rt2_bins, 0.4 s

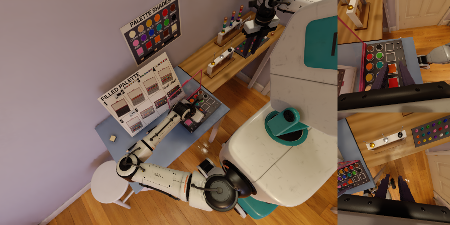R 400 -340 231, 0 0 -100, -41 -91 0, 30. L 375 -10 44, 5 -56 -83, -100 -9 0, 36. Base. Camera 115 289 857, 41 -16 -90, -60 -79 -13

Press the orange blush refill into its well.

0 128 128 128 128 128 128 196 119 126 122 128 128 128 183 128 128 128
